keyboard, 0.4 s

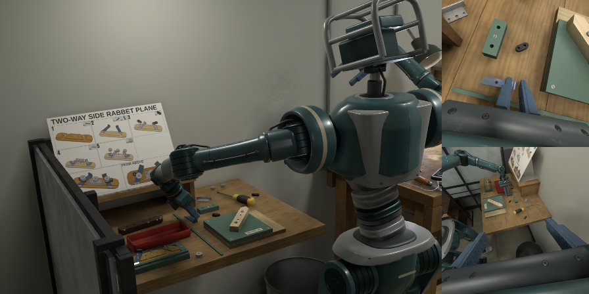R 450 259 1781, -79 58 -22, -36 -14 92, 110. L -127 682 1537, 46 84 29, 54 0 -84, 15. Base. Camera 714, -1 27 96, 100 5 0

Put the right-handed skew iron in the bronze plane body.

L> d3 f11 w1
